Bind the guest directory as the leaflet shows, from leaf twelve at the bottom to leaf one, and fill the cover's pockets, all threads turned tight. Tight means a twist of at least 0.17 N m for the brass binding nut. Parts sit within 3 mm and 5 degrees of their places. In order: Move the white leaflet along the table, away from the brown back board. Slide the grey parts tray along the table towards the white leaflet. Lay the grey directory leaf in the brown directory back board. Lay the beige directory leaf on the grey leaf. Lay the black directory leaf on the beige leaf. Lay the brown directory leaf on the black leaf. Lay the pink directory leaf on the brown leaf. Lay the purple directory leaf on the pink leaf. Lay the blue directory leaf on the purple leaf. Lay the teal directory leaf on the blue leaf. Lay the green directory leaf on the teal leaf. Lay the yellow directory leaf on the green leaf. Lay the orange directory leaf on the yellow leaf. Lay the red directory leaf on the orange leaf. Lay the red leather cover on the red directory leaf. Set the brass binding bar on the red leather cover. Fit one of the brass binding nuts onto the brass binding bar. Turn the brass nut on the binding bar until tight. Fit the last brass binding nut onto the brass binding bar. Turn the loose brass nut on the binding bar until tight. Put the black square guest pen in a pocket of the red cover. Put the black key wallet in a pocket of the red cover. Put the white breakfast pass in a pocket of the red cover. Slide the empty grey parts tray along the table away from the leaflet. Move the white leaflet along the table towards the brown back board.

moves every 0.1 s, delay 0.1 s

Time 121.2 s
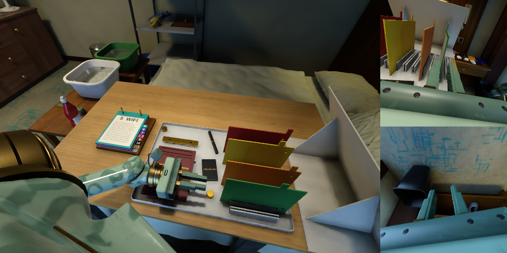C546 R580730151538591482504518598030e546609153 L512620309598501482482500402015e400597281 E539546

hold
hold
hold
L518504497
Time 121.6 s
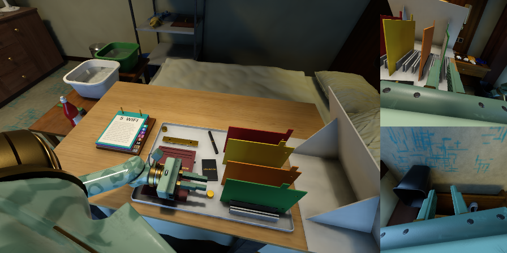C546 R580730151538591482504518598030e546609153 L513620309598501482482500402015e401597281 E539546

L535508494
L538506493501500500500
L531502494
L522501496
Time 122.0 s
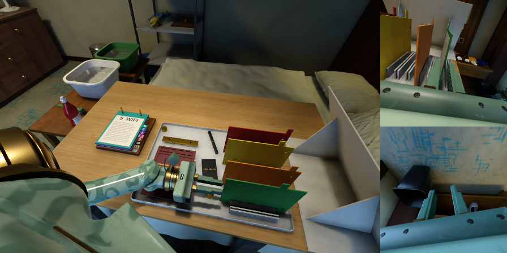C546 R579730151538591482504518598030e545609153 L525622306598500482482501402015e408602283 E539546

L515500497500500500485
L508500498
L503500499
hold
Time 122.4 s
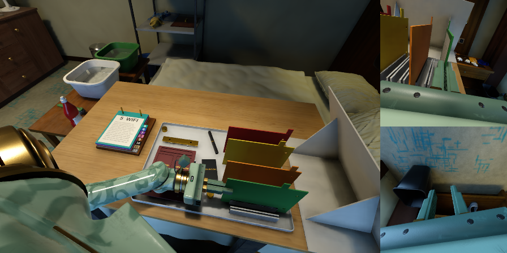C546 R580730151538591482504518598030e546609153 L531622305598500482482501402002e413605285 E539546

L500498501
L497490501
L495480501
L494476501
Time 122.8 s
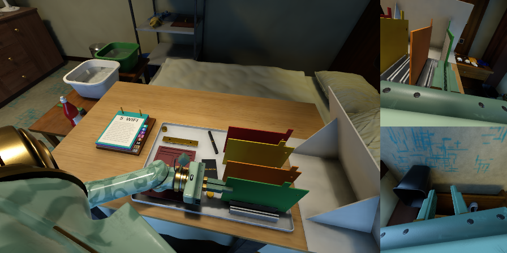C546 R580730151538591482504518598030e545609153 L530620305598501482482500402002e412605286 E539546

L495477501
L497485501
L499494500
hold
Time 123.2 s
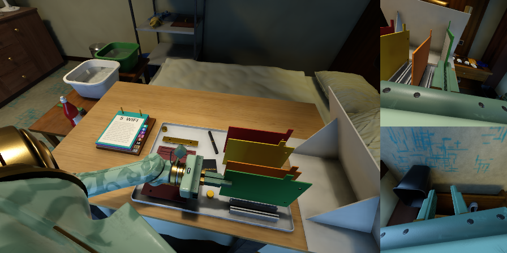C546 R580730151538591482504518598030e546609153 L529612306598501482482501402002e408600289 E539546

hold
L485498503
L468496506
L453494508
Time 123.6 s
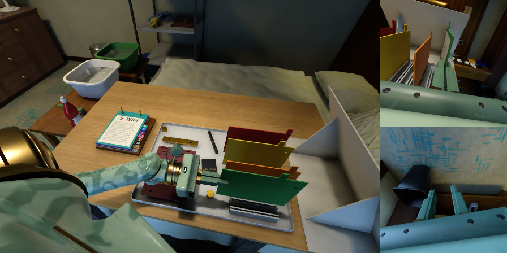C546 R579730151538591482504518598030e545609153 L524612307598501482482501402002e406599289 E539546

L446493509e470478473
L442493510e477485461
L441494510e484491456
L440494511e489492460
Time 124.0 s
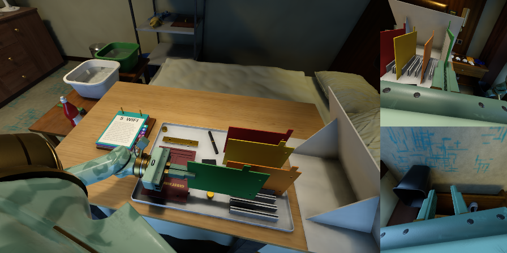C546 R580730151538591482504517598030e546609153 L498609311598501482482501402002e392589273 E539546

L442493512501499500500e493492467
L449491515506495504500e493490470
L458489518511490508500e496491470
L469488520515487511500e501496469
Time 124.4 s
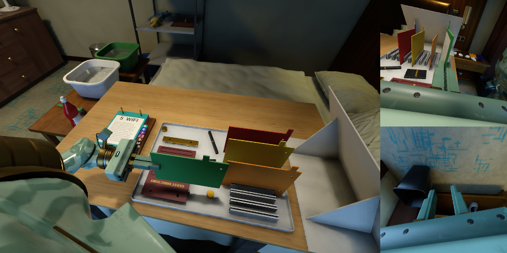C546 R580730151538591482504518598030e546609153 L476605317599509490489508401002e389585260 E539546

L477489521517486513500e502497473
L480490521518485513500
L481490521518484513500
L481492521518484513500
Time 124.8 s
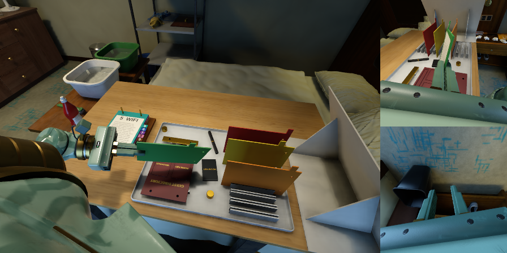C546 R580730151538591482504518598030e546609153 L468601325596525512504530405002e390584252 E539546

L481495521518485513500
L480499521518485514500
L480502520518485514500e517511479
L480504520518485513500e522516479
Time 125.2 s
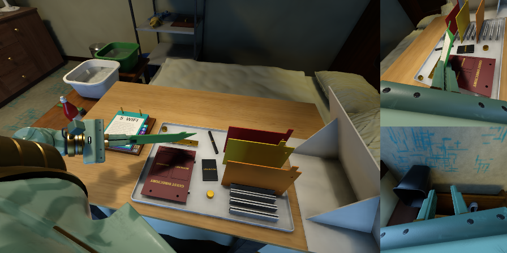C546 R580730151538591482504518598030e546609153 L459600334583537541515556419002e392583243 E539546

L480506520518485513500e527520481
L480508520518485514500
L480510519518484514500e532520484
L479511519518485514500e536521486
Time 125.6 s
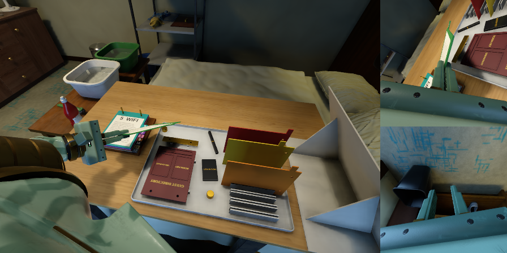C546 R580730151538591482504518598030e546609153 L450603343563537568517578440002e403591235 E539546

L478512520518485514500e542525490
L477514521518485513500
L476516521518485513500
L476520520516486513500
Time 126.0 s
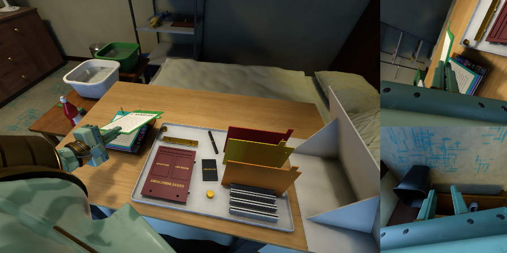C546 R580730151538591482504518598030e545609153 L440608351539527588510594467002e419601231 E539546

L477522520514488511500
L480522518510491507500
L484520514506494505500
L489515510504496503500
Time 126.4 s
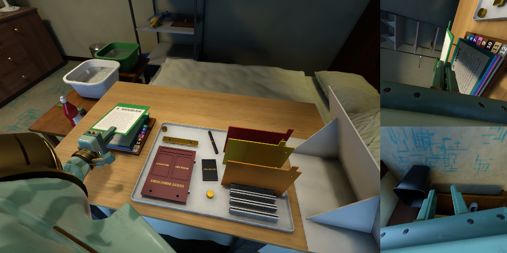C546 R580730151538591482504518598030e546609153 L431617359522514597500599485002e428606233 E539546

L493510506502498502500
L496505502501499501500
hold
L500500500
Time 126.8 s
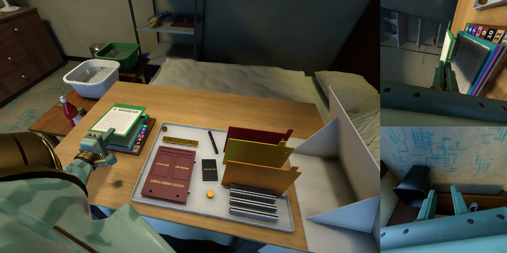C546 R580730151538591482504518598030e546609153 L428620361518512598498599488002e428608236 E539546

hold
hold
L501500500
L501502500
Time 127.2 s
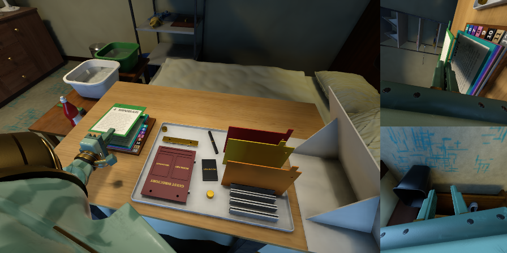C546 R580730151538591482504518598030e546609153 L428620361518512598498599488002e429608236 E539546

L500508500
L500513500500501500500
L500509500
L500504499
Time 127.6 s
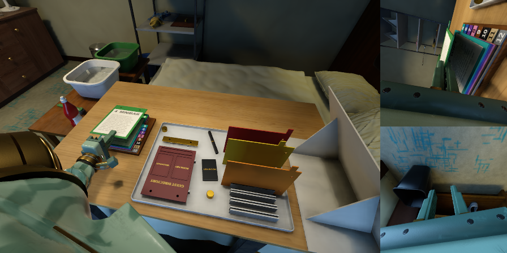C546 R580730151538591482504518598030e546609153 L429624361519511597498599489002e430609237 E539546

hold
hold
L500509500
L500518500500500500513e508504504
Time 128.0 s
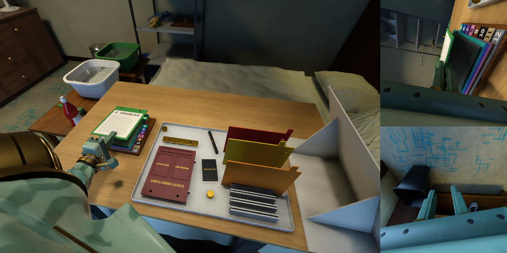C546 R580730151538591482504518598030e546609153 L429625361519512597498599488002e431609237 E539546

L500514500e505502503
L500505500e501500501
hold
hold
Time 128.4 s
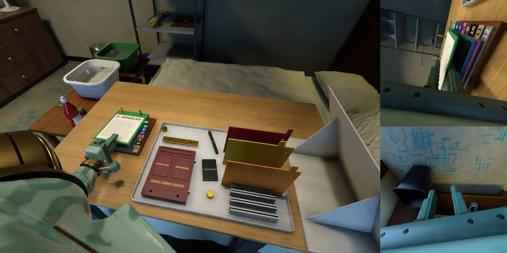C546 R580730151538591482504517598030e546609154 L429630361519512597498599488015e433610238 E539546

Le489496498
Le479492497
Le477491498
L499500497e485493497
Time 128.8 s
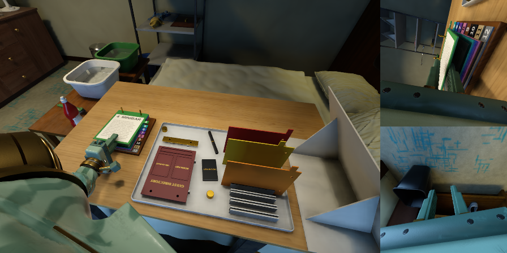C546 R580730151538591482504518598030e546609154 L429630361519512597498599488015e429608237 E539546

L498501491e498496492
L498501484e507496486
L497498477
L506491477497503497500
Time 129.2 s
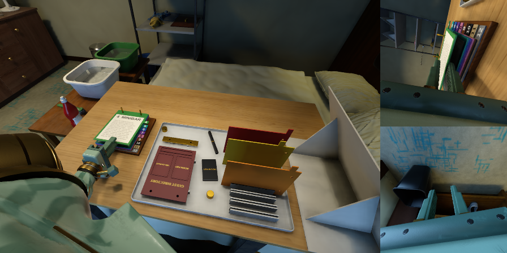C546 R580730151538591482504518598030e546609154 L428630355519513597498599488015e427605232 E539546

L525482485491508492500
L542479493485513488500
L548486495482515486500
L549495495481515485500
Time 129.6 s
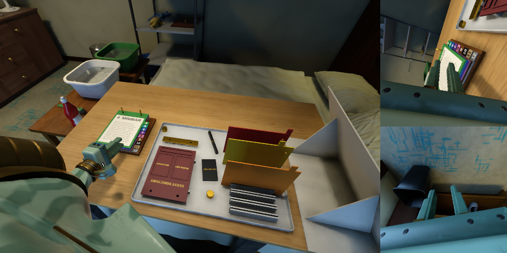C546 R580730152538591482504517598030e546609154 L440623351534524591507596472015e404591233 E539546

L547499496482515486500
L546499496482516486500
L544500496482516486500
L543500496482516486500
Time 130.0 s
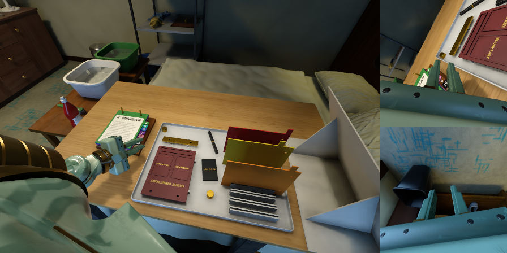C546 R580730151538591482504518598030e546609154 L462623349561537570518579442015e381571265 E539546

L542499496482516486500
L543499496482516486500
L542499496482515486500
L541498496482515486500e515515533
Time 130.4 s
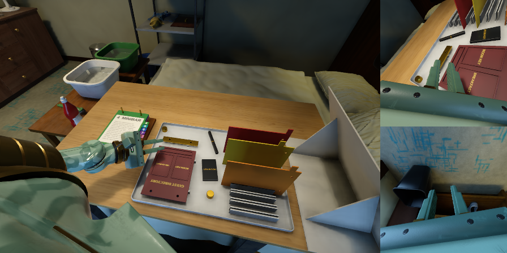C546 R580730151538591482504518598030e546609154 L478623347580537547518560422015e382570280 E539546

L541497496482516486500e519523526
L541497496483516487500e524529522
L541496496483516486500e529534519
L540496496482515486500e534537516
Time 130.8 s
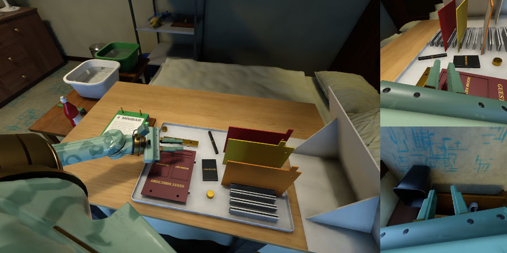C546 R580730151538591482504518598030e546609154 L496622346594528518508535407015e390579292 E539546

L540496496482515486500e540539514
L538495496484515487500e544538511
L534495496486513488500e544533508
L526496497489510491500e538525505
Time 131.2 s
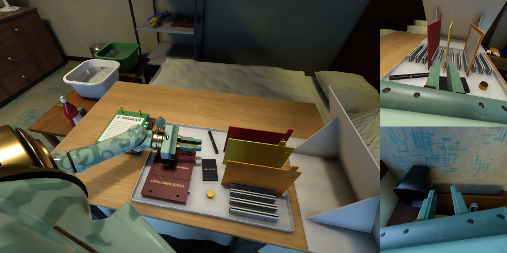C546 R580730151538591482504518598030e546609153 L512620344599510492491510401015e406594298 E539546

L518497498492507494500e527516503
L510499499495504497500e516509502
hold
L501499500
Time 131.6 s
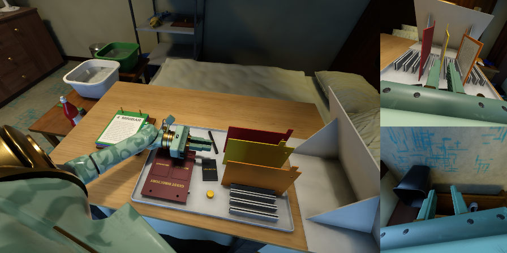C546 R580730151538591482504518598030e545609153 L519620343598500482482500402015e418602299 E539546

hold
hold
L517504497e517511495
L534508494e530517495
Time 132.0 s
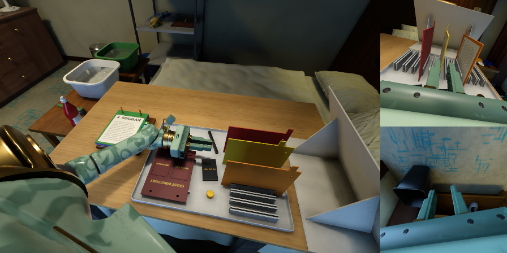C546 R580730151538591482504518598030e546609153 L520620343598501483483500402015e418602300 E539546

L538506493
L531502495
L522500496
L516500497500500500485
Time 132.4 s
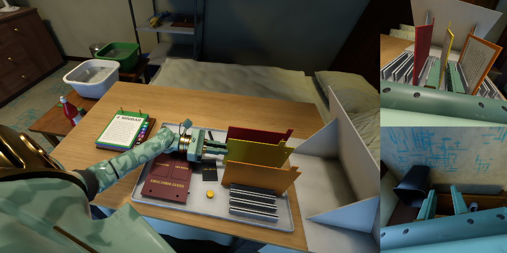C546 R580730151538591482504518598030e546609153 L535622340598500482482500402015e431608299 E539546

L509500498
L503500499
hold
L499498500
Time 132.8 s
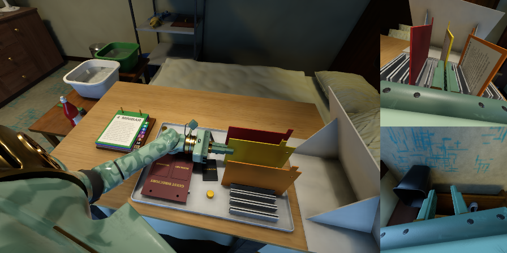C546 R580730151538591482504518598030e546609153 L537622340598500482482500402002e432609299 E539546

L497490501
L495480501
L494475501
L494477501
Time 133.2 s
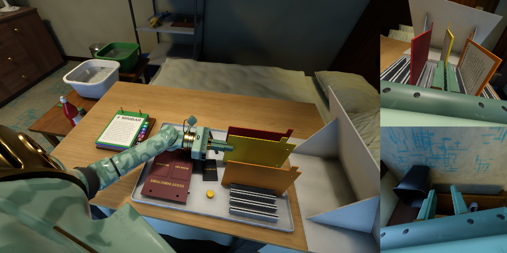C546 R580730151538591482504518598030e546609153 L536615340598501482482500402002e428606301 E539546

L496485501
L499494500
hold
hold
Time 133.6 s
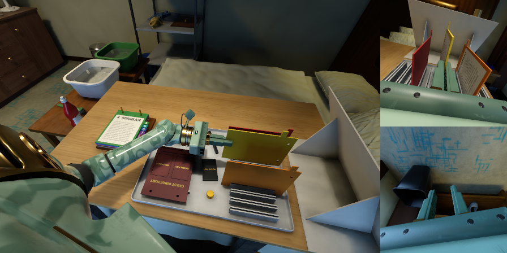C546 R580730151538591482504518598030e545609153 L535611340598500482482500402002e426605302 E539546

L484498503
L466496506
L450494509
L442493510e468488487
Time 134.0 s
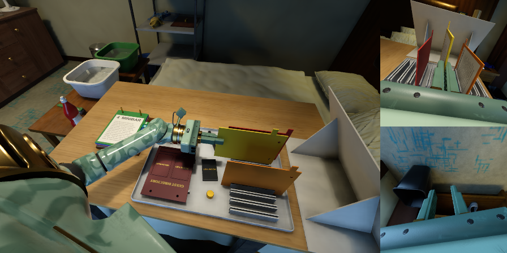C546 R580730151538591482504518598030e546609153 L525610342598501483483500402002e421603301 E539546

L437493511e474492482
L437493511e482498479
L437493512501499500500e483496482
L439492512503498501500e484495483
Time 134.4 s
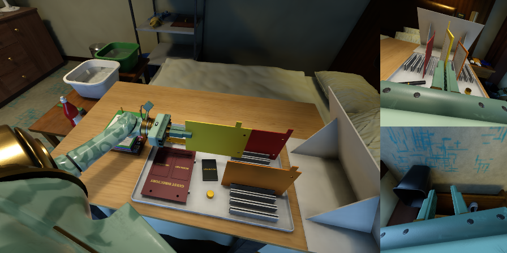C546 R580730151538591482504517598030e546609153 L499608347599501483483500401002e410600294 E539546

L448490510509493506500e482493480
L460489509514488511500e479491475
L470487507517486513500e481491473
L475487507519485514500e486494471
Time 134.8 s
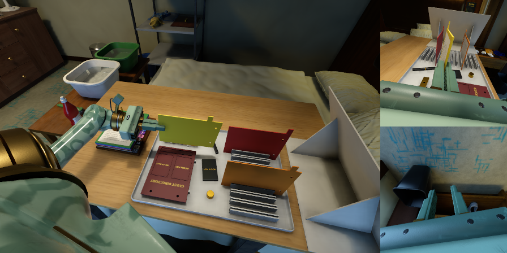C546 R580730151538591482504517598030e546609153 L478603351599514497495514401002e401596286 E539546

L477489507519484514500e491497470
L477492507519484514500e491496470
L477495506519484514500
L477498506519484515500
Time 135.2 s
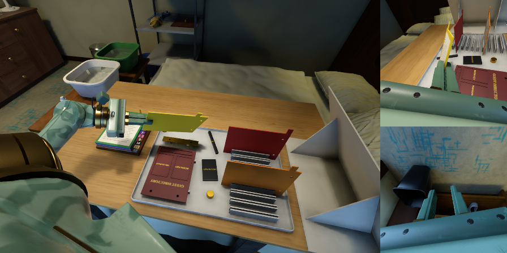C546 R580730151538591482504517598030e546609153 L468599354591532526511542410002e396594273 E539546

L476501507519484514500
L476505507519484514500
L476507506519484515500e525518467
L476509506519484515500e533521468
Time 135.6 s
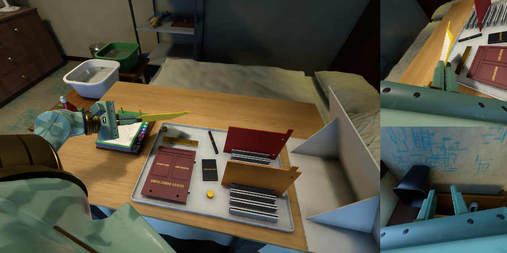C546 R580730151538591482504518598030e546609153 L458601357573538556518568429002e399597259 E539546

L475511506519485514500e539522469
L475512505519485514500e545520470
L474514505519484515500e548518472
L473515505519484515500e548514476
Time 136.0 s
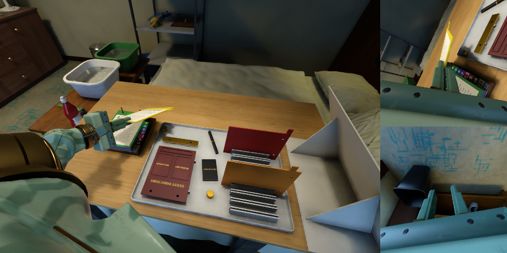C546 R580730151538591482504517598030e546609153 L445606359546531583513590459002e420607243 E539546

L471519505518485514500e540509480
L470523504517486512500e522501484
L474524503513489509500e504497489
L479523502508493506500e495496495
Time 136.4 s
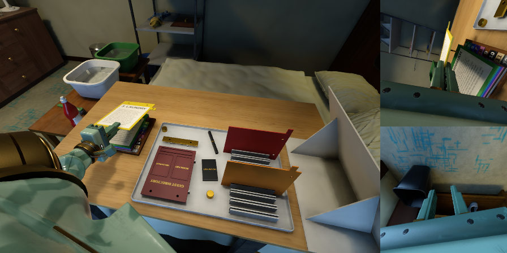C546 R580730151538591482504518598030e546609153 L434614361525517595503598482002e430609237 E539546

L485517501504496504500
L490511500502497502500
L495505500
hold
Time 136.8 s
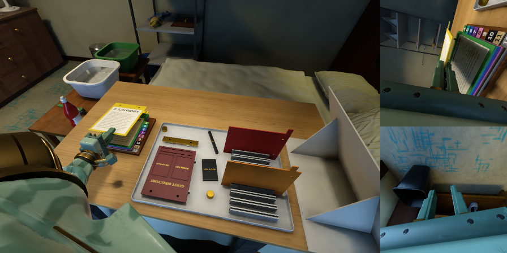C546 R580730151538591482504518598030e546609154 L429620361518512597498599488002e429608236 E539546

hold
hold
L501499500501500501500
L501500500
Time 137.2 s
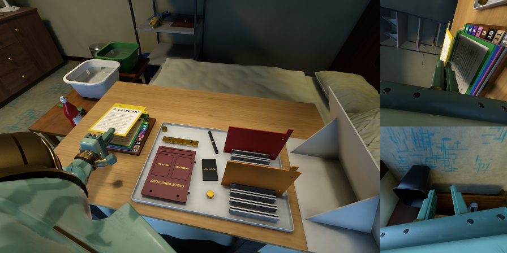C546 R580730151538591482504518598030e546609154 L429620361519512597498599488002e429608236 E539546

L501501499
L501503499
L501508499
L501512500
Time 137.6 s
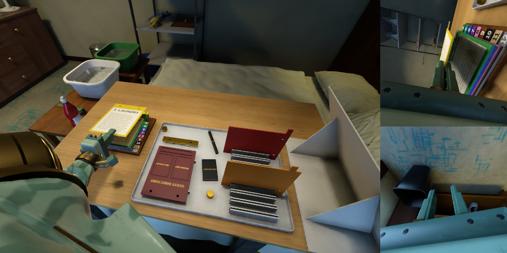C546 R580730151538591482504518598030e546609154 L429622361518512598498599488002e430608236 E539546

L500509500
hold
hold
L500500500
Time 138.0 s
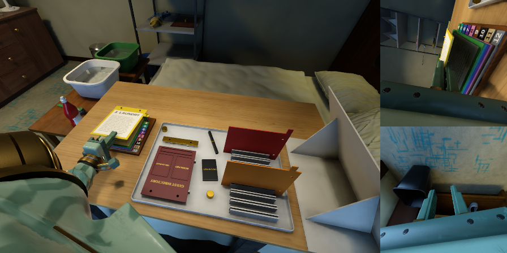C546 R580730151538591482504518598030e546609154 L429625361518512598498599488002e432609236 E539546

hold
hold
L500508500e499500501
L500515500500501500513e500501502
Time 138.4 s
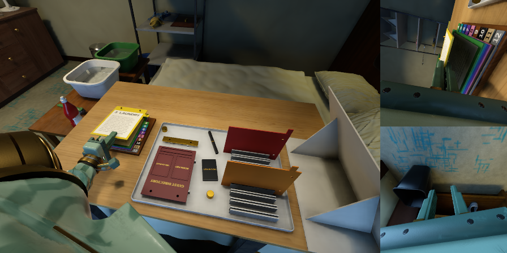C546 R580730151538591482504518598030e546609154 L429626361518512598498599488002e432609237 E539546

L500512500e501501502
L500504500500500500500e501501500
hold
hold
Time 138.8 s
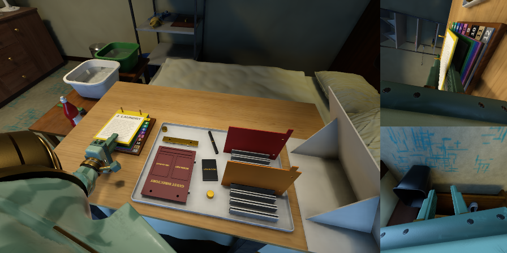C546 R580730151538591482504518598030e546609153 L429629361519512597498599488015e432609237 E539546

Le492497499
Le485494498
L500500497
L498501491e497495493
